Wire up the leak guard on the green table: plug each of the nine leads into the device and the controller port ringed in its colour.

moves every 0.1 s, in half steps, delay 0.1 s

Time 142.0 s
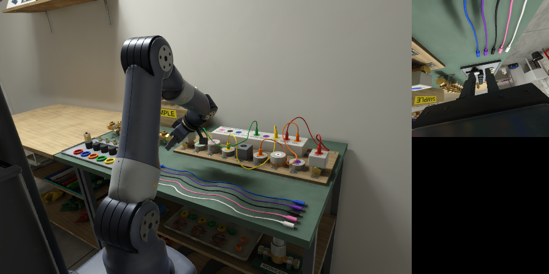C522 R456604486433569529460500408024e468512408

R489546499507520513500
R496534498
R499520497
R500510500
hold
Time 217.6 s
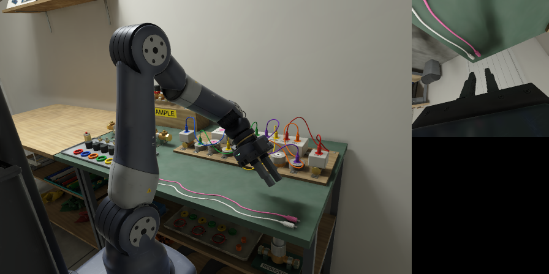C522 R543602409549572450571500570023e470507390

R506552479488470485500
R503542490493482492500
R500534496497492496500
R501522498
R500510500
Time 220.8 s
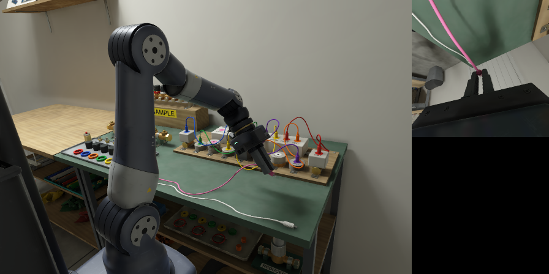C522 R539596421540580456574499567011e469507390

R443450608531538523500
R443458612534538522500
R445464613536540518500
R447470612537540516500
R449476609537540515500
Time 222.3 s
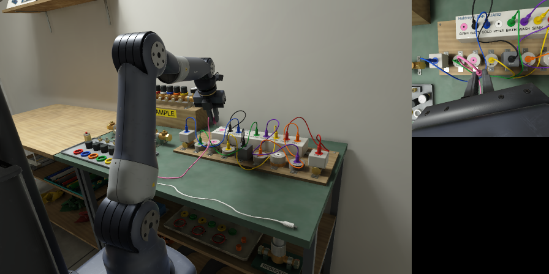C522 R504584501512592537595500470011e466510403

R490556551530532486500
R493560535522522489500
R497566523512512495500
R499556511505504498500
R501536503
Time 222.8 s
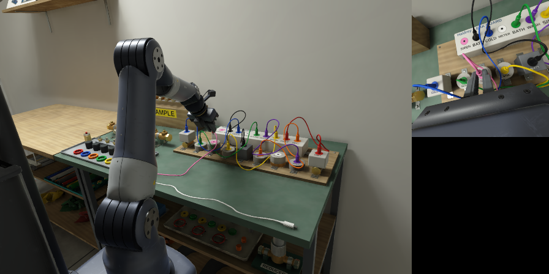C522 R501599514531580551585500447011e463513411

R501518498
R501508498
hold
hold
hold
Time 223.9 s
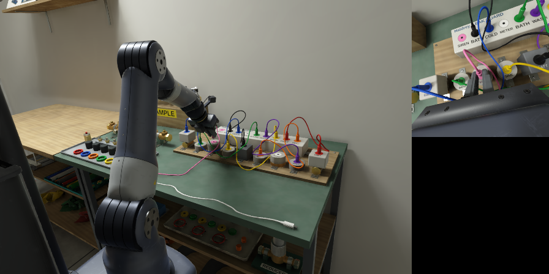C522 R501605515532580551585500447011e464515414

R501512498
R501516498
R501520498
R501524498
R501530498
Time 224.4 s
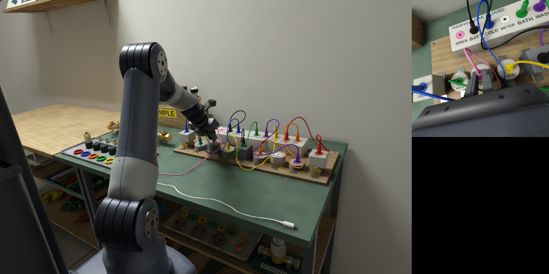C522 R501609515532579552585500447011e464516416

R501532498
R501532498
R501534498
R501532498
R501522498
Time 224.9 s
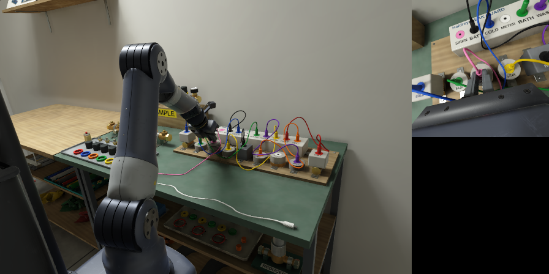C522 R501610515533578554585501447011e464516416

R501510498
R501502498
R501496498
hold
hold
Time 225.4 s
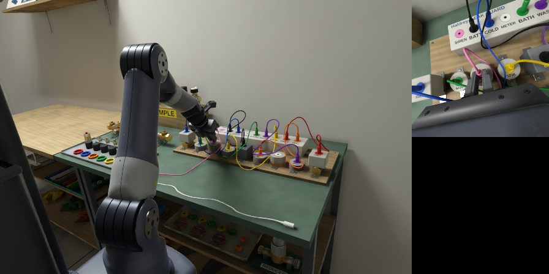C522 R501610515532580551585500447011e464516416

hold
hold
R501496498500500500513
hold
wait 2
R498492495
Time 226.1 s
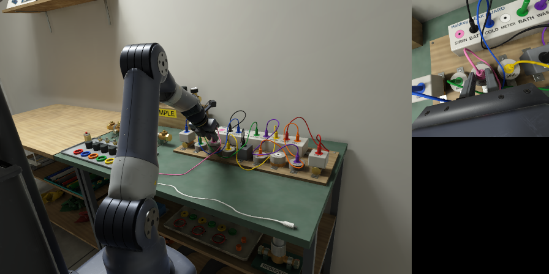C522 R501609515532580551585500447024e464516416

R497476489
R490454484499502502500
R484434478496506503500
R481416472489510508500
R473404468481518515500
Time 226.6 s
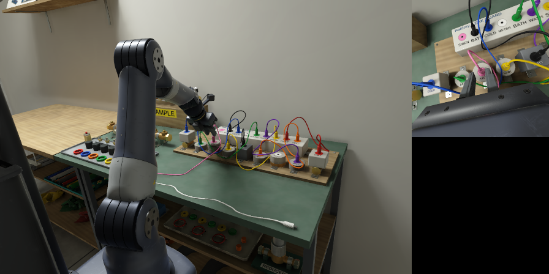C522 R499603513532580550584500446024e462513411

R465408464474524520500
R456420462471528526500
R448436460469532529500
R443458458470534532500
R439478457471534535500
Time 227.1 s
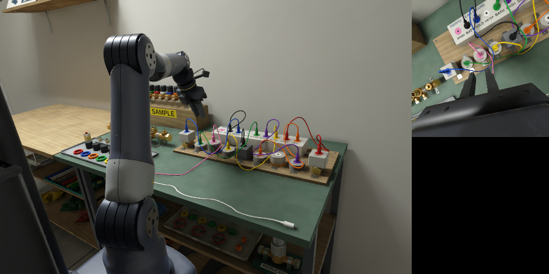C522 R489578503523595523569501428024e459511407

R437494457473532536500
R434512457476532539500
R434524457479534541500
R434534457481534542500
R433542459484534541500
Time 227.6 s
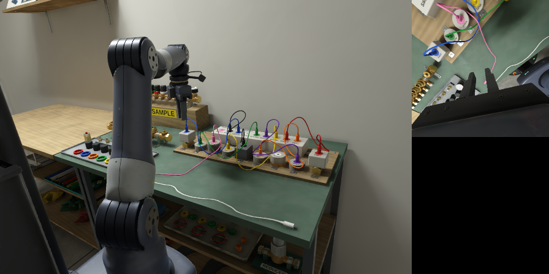C522 R471578492493600498544501410024e460512410

R435550460485534542500
R437556461489534544500
R441560466493532544500
R445564467495532545500
R452568471498532544500
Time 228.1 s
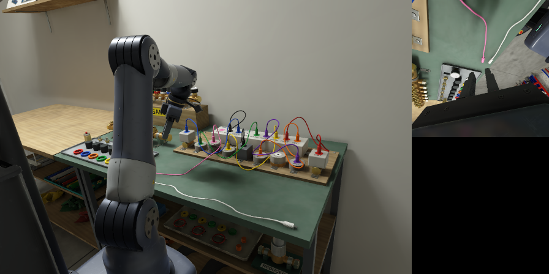C522 R454592482453588494513501401024e462511408

R457572474500534545500
R467566481502530539500
R480558487505526534500
R490546493503518524500
R496534495503510513500
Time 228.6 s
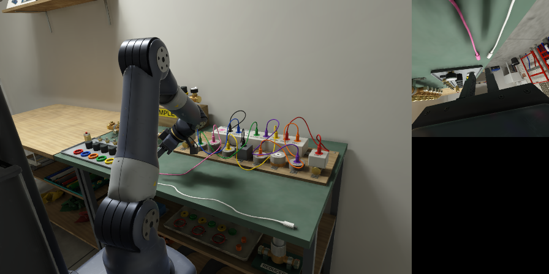C522 R443610476425565512484500401024e467514411

R499524497
R499514497
R501506498500500500500
hold
hold
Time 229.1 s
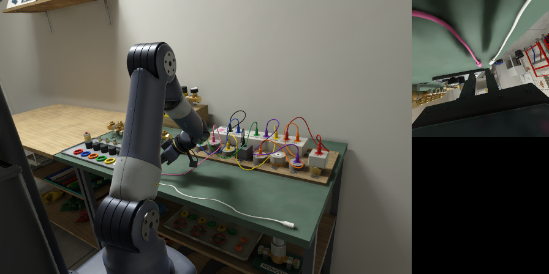C522 R443616475422560516480500402024e469516415

hold
R482508504500500500494
R464520509
R458532508
R466534505
R480526503
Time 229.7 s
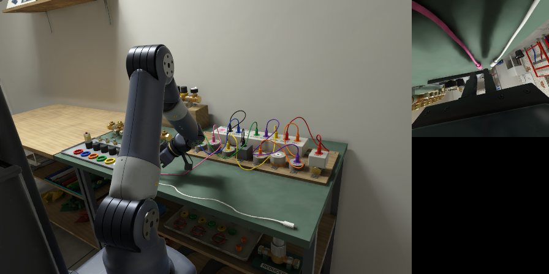C522 R438619477422560516480500402018e467518418

R491518500
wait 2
R501500498
hold
R501500498500502500482
hold
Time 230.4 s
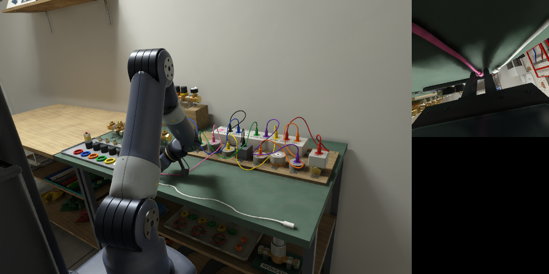C522 R434624477422560516480500402018e467520421

R500500500
hold
R500496500
R502478501
R504456502501498498500
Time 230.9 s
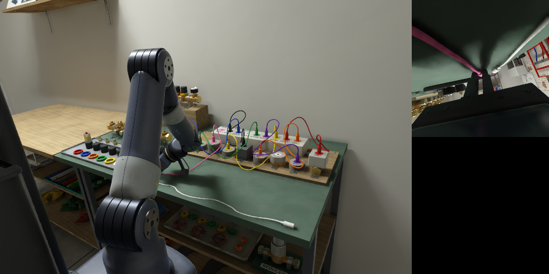C522 R434624477422560517479500402011e467519421

R512430508500492491500
R520410514497486483500
R530400524496478473500
R538396535496472464500
R544402545499468459500
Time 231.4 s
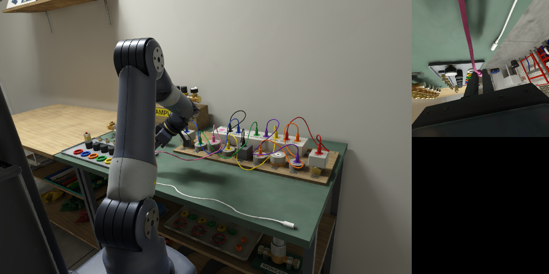C522 R439602482431572506492500400011e463513411

R547410549499468457500
R550420552502468456500
R551428555507466456500
R550440557510466458500
R551446558513466457500
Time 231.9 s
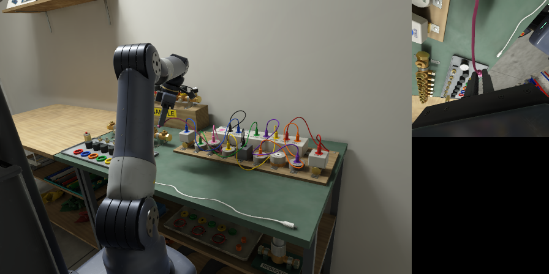C522 R452580497465594492523500403011e460516417

R552452560515466458500
R552458560518466460500
R554468561520466461500
R556474562524466461500
R558482563526466462500
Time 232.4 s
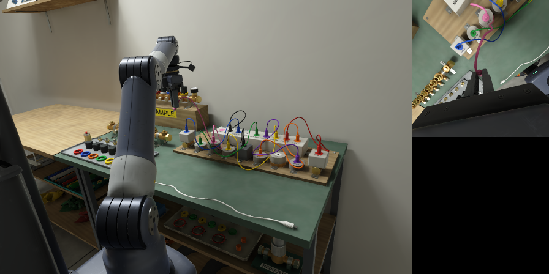C522 R465570512500600500550500413011e457524428

R559488564528466463500
R565498567531466466500
R569508567533466470500
R576522566535466471500
R579536565533468474500
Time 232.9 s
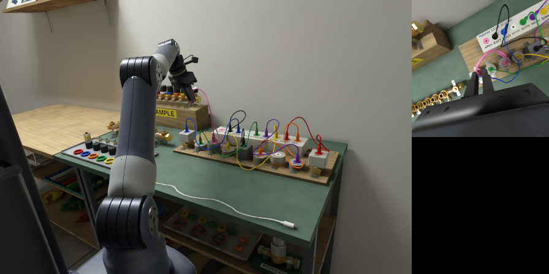C522 R483569532528590534577500436011e458524429

R583556558524478483500
R585574550513488491500
R582592537
R572598521
R554590508
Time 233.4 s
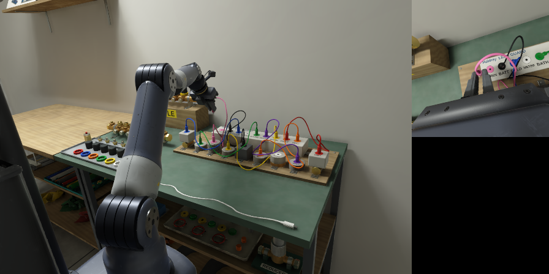C522 R504588546532580550585499447011e466530434

R532572498
R515546497
R506526496
R502510496
R502504496
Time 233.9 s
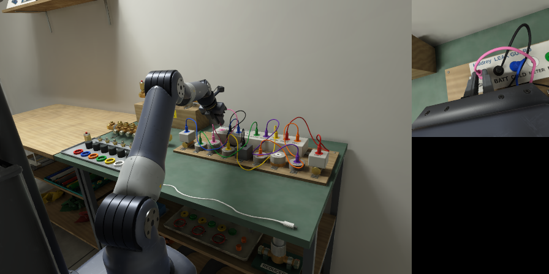C522 R511602547532580551585500447011e470535438

hold
hold
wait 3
R501504498
R501508498
R501512498
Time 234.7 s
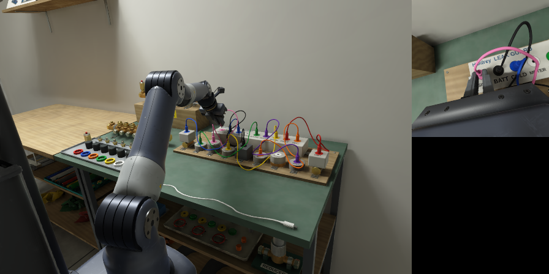C522 R511604547532580550585500447011e471535438

R501510498
R501514498
R501518498
R501526498
R501532498
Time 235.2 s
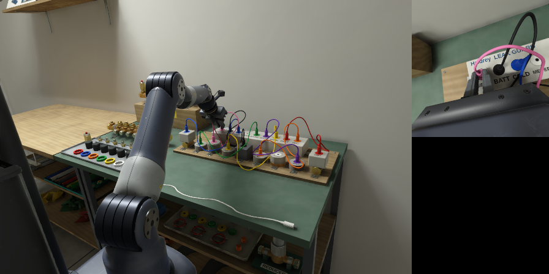C522 R511607547532580551585500447011e471536439

R501536498
R501536498
R501538498496500503500
R501536498
R501524498
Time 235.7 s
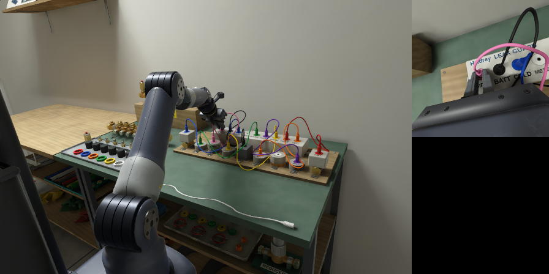C522 R511608547533578553585500447012e471536439

R501512498
R501502498
R499496497
R500494496
hold
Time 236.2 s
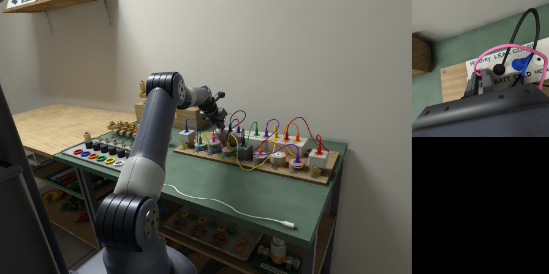C522 R511608547532580551585500447011e471537439

hold
R499494497500500500512
hold
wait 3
R500496496
hold
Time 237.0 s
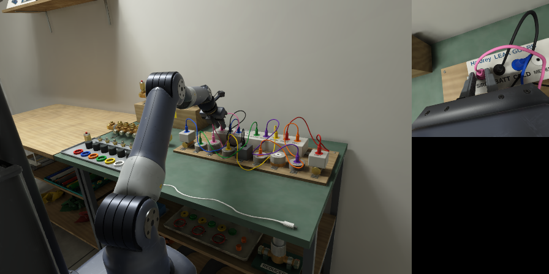C522 R511608547532580551585500447023e471536439

hold
R500492496
R496476491
R491454482499498502500
R489432472496494503500
R494414459490488506500
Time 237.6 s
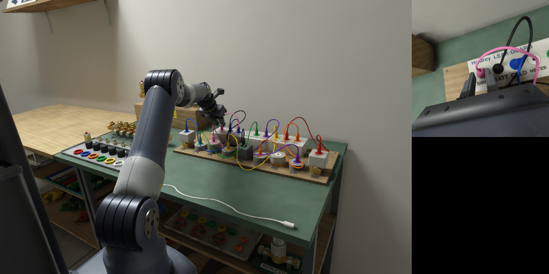C522 R510603545531580551585500448023e470534436

R497400445481478511500
R501400427473472513500
R508406410469468513500
R512420396468466510500
R519434384466464510500
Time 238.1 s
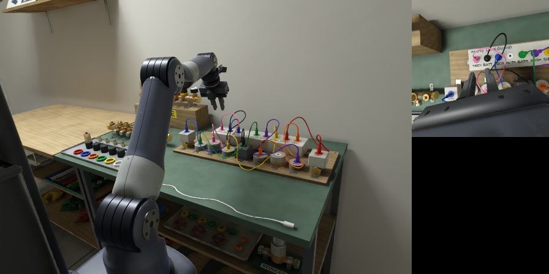C522 R510579529514591539594500466023e473525426

R522448377465466507500
R525462371466466505500
R528474366464466504500
R530484362463468501500
R531496365465468498500
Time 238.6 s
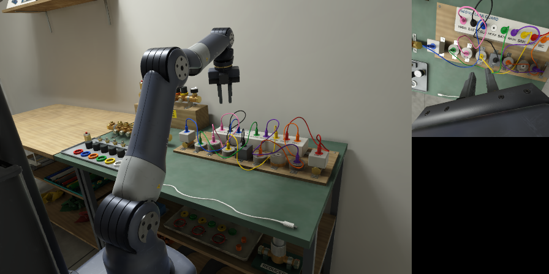C522 R516566497500599512600500498023e476519416

R532504363466468496500
R532510363467468494500
R532518366468468493500
R532526366467468490500
R533534369468468488500
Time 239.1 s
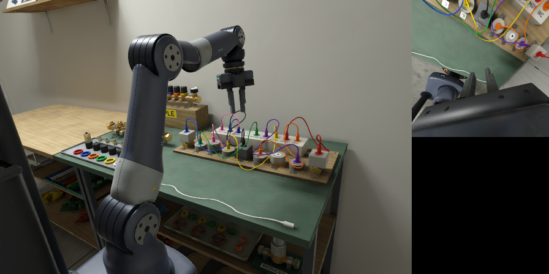C522 R525567462505598483596500527023e474511402

R532540371469470486500
R531548374468470484500
R530554380469468482500
R529560387471468483500
R529570391472466479500
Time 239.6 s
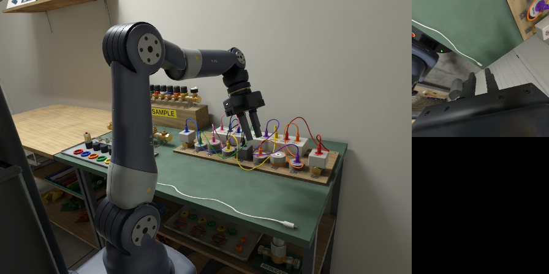C522 R533578429525589461584499554023e466506387

R527578399473466477500
R523588411474466476500
R520596425475466474500
R515592445481470477500
R508580466485474481500
